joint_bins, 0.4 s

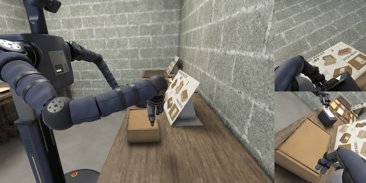R joints 57 27 -49 69 87 -82 -63, 589 -121 142, 0 0 -100, -4 100 0, 30, tips 15 24 125, 24 70 125, 6 69 126, -10 40 66, -22 39 59. L joints 31 77 -93 84 66 68 6, 460 416 90, 78 -37 -51, -46 21 -86, 0, tips 15 -42 123, 23 -51 125, 6 -52 125, -10 -40 58, -21 -40 53. Torso joints 770. Base. Camera 591 -717 475, -10 95 -31, 99 9 -4

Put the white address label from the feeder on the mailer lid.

128 127 128 126 128 128 127 80 128 128 128 128 128 128 128 128 128 128 128 128 128 128 128 126 145 132 145 129 136 127 0 128 128 128 128 128 128 128 128 128 128 128 128 128 128 128 128 128 128 128
